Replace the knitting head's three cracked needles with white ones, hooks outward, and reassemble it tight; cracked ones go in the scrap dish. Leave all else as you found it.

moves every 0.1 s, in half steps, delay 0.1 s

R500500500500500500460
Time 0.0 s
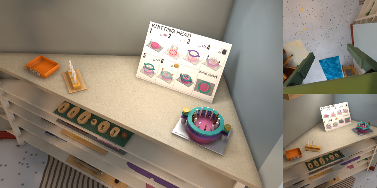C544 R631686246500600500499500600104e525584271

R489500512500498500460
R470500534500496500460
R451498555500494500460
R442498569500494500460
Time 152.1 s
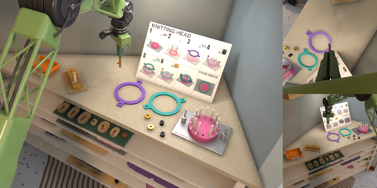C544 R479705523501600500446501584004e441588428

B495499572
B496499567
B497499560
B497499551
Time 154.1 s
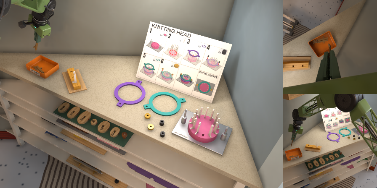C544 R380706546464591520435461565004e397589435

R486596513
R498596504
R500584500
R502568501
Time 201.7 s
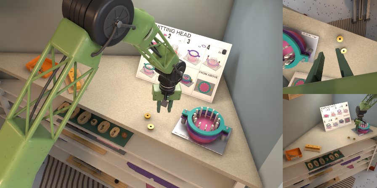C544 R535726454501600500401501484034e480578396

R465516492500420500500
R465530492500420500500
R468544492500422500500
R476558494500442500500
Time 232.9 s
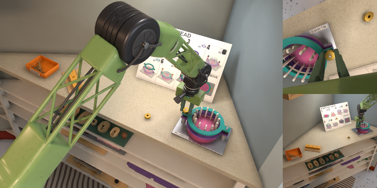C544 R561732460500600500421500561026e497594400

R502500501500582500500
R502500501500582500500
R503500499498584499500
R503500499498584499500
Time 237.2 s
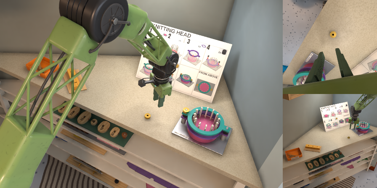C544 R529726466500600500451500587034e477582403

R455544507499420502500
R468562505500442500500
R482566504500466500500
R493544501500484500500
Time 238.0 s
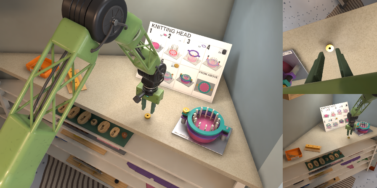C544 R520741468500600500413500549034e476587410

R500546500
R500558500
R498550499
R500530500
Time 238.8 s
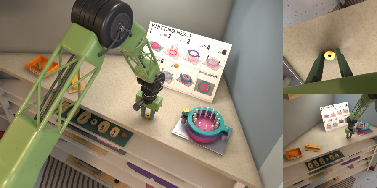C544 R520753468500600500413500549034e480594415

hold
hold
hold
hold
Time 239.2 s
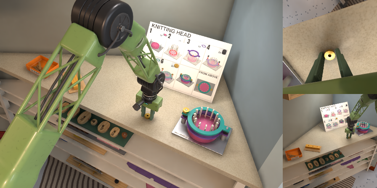C544 R520753468500600500413500549029e480594415

hold
hold
hold
hold
R500478500
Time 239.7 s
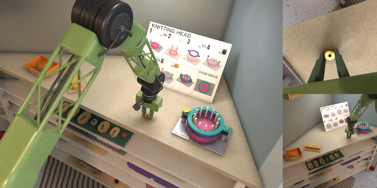C544 R520753468500600500413500549026e480594415

R500454500
R498426499
R503408499500496500500
R517394493500486500500
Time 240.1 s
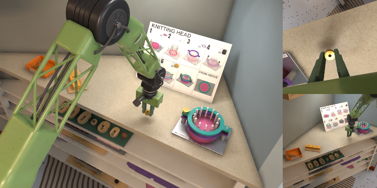C544 R520744468500600500413500549026e477589412

R536396488499472502500
R556424481499454502500
R575454475500440500500
R583478473500434500500
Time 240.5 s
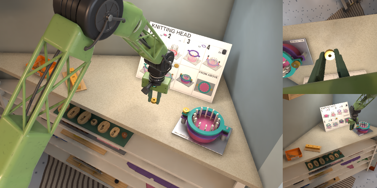C544 R527723465500600500404500529026e475579401

R584490471500432500500
R586498472500430500500
R587500470500430500500
R584502471501430498500
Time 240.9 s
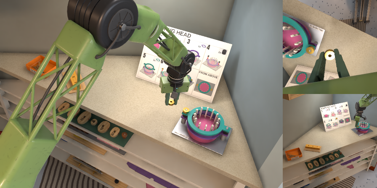C544 R546720459499600500402499479026e484581396

R584502471501430498500
R584500471501430498500
R587500470500430500500
R584500471500430500500
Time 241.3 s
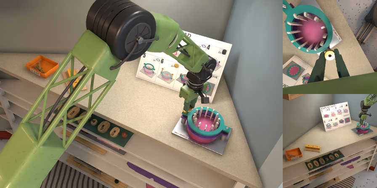C544 R564720452500600500426500432026e495586392

R586500472501430498500
R584500471501430498500
R584500471500430500500
R587500470500428500500
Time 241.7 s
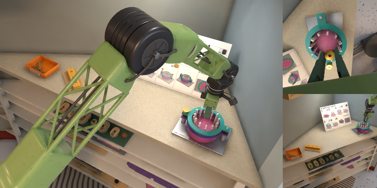C544 R582720445499600500471500404026e505593388

R586504472501430498500
R570520477501442498500
R550534484501458498500
R527526492500478500500
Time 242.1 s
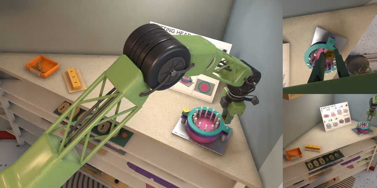C544 R600722439499600500520500402026e516601385

R506510497
hold
hold
R502510501
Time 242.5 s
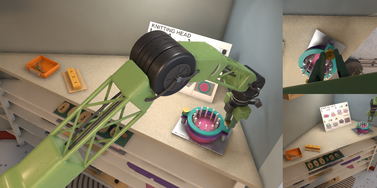C544 R603725438499600500530500404026e519604385

R502518501501500498500
R500522500
R498520499
R499520502
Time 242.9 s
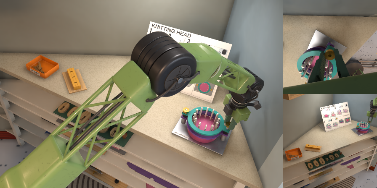C544 R603728438500600500530500404026e519605385

R500520500
hold
R500504500
hold
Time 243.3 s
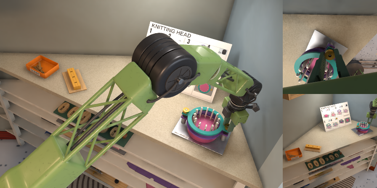C544 R603731438500600500530500404026e520607386

hold
R500504500500534500500
R500504500500568500500
R500504500500582500500
R500504500500582500500
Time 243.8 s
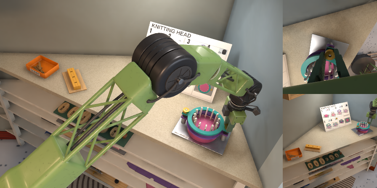C544 R603731438500600500498500400026e520607386

R500504500500582500500
R500504500500584500500
R502504501500584500500
R502504501500582500500
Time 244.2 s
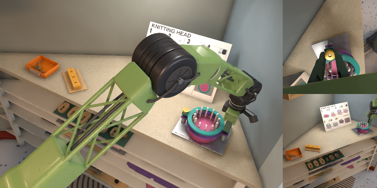C544 R603731438500600500440500420026e520607386

R502504501500582500500
R502504501500584500500
R502504501500584500500
R502504501500582500500
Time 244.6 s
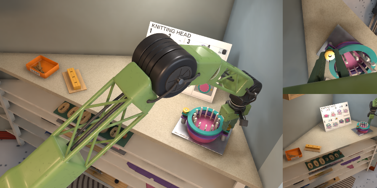C544 R603731438500600500405500469026e520607386

R502504501500582500500
R502504501500584500500
R502504501501584498500
R502504501501582498500
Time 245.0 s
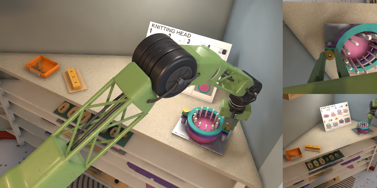C544 R603731438500600500404500529026e520607386

R502504501500582500500
R502504501500584500500
R502504501501584498500
R502504501500582500500
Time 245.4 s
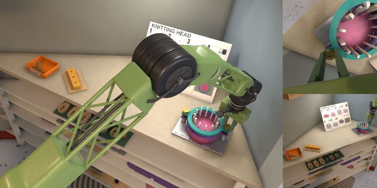C544 R603731438500600500439500579026e520607386

R503504499500582500500
R503504499501584498500
R502504501501584498500
R502504501500582500500
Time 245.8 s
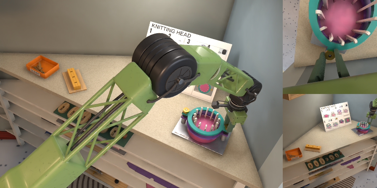C544 R603731438500600500496500600026e520607386

R502504501500582500500
R503504499501584498500
R503504499501584498500
R501504498500582500500
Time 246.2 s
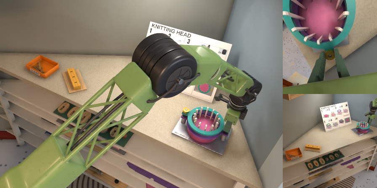C544 R603731438500600500554500584026e520607386

R500504500500582500500
R500504500500584500500
R501504498500584500500
R501504498500582500500
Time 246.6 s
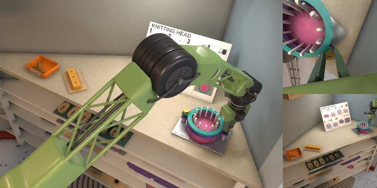C544 R603731438500600500593500537026e520607386

R501504498500582500500
R500504500500584500500
R500504500500584500500
R500504500500582500500
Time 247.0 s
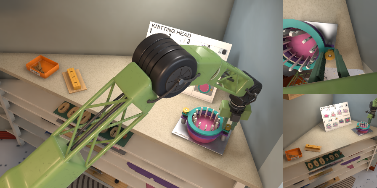C544 R603731438500600500597500477026e520607386

R501504498500582500500
R501504498500572500500
R500504500500542500500
hold
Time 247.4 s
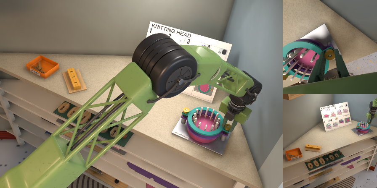C544 R603732438500600500572500430026e520607386

hold
R500504500500502500510
R500504500500502500508
hold
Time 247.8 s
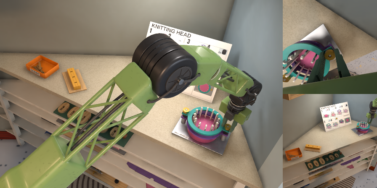C544 R603732438500600500570500428033e520607386

hold
R500500500500498500500
R501500498500476500500
R501500498500444500500
R500500500500426500500
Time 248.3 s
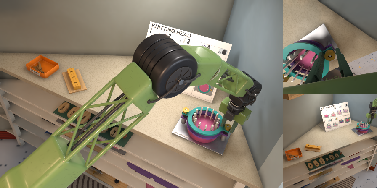C544 R603732438500600500575500433034e520607386

R500500500500420500500
R500500500500420500500
R500500500500420500500
R500500500500420500500
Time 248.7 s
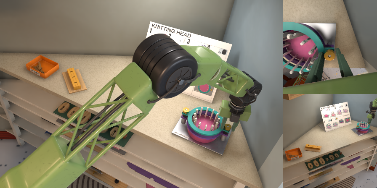C544 R603732438500600500599500485034e520607386

R500500500500420500500
R500500500500420500500
R500500500500420500500
R500500500500420500500
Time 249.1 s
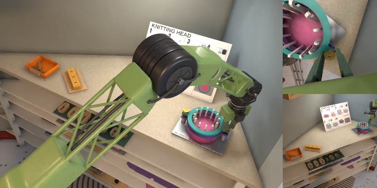C544 R603732438500600500590500544034e520607386

R500500500500420500500
R500500500500420500500
R500500500500420500500
R500500500500420500500
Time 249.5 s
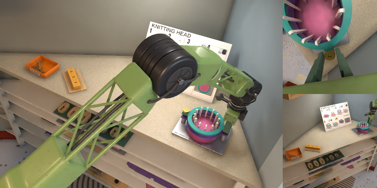C544 R603732438500600500549500587034e520607386

R500500500500420500500
R500500500500420500500
R500500500500420500500
R500500500500422500500
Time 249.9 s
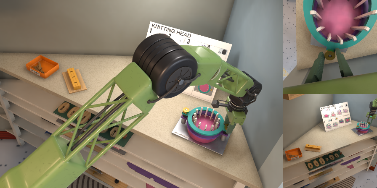C544 R603732438500600500490500600034e520607386

R500500500500422500500
R500498500500420500500
R500500500500420500500
R500500500500420500500
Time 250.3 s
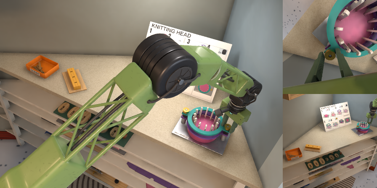C544 R603732438500600500436500577034e520607386

R500500500500420500500
R500500500500420500500
R500500500500420500500
R500500500498420499500
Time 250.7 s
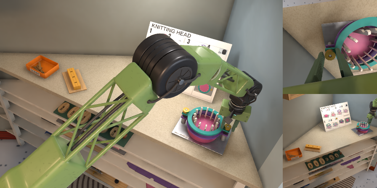C544 R603732438500600500404500527034e520607386

R500500500498420499500
R500500500500420500500
R500500500500420500500
R500500500500420500500
